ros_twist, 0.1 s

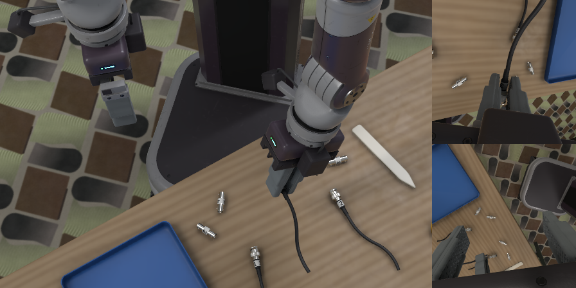R 411 -28 301, 0 0 -100, -90 -44 0, 94. L 423 193 125, 28 -21 -94, 54 -77 33, 13. Camera 844 258 1079, -43 -16 -89, -26 96 -5

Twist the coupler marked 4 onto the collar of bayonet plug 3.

right_twist: {linear: {x: -0.002, y: 0.054, z: -0.107}, angular: {x: -0.05, y: 0.05, z: 1.01}}
right_gripper: {position: 0.077}
left_twist: {linear: {x: 0.022, y: 0.050, z: 0.122}, angular: {x: -0.62, y: -0.34, z: -0.16}}
left_gripper: {position: 0.000}
